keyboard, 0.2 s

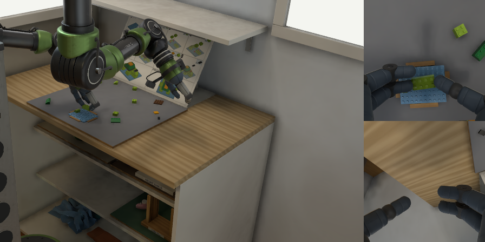R 61 639 1378, 44 87 22, -44 0 90, 35, tips 0 -27 129, 12 26 130, -12 26 130. L -256 742 1480, 18 95 26, 66 8 -75, 25, tips 0 21 129, 12 -19 130, -12 -22 131. Base. Camera 779, 4 46 89, 100 -8 0

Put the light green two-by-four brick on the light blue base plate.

L> d3 f8 s6 e1 x4
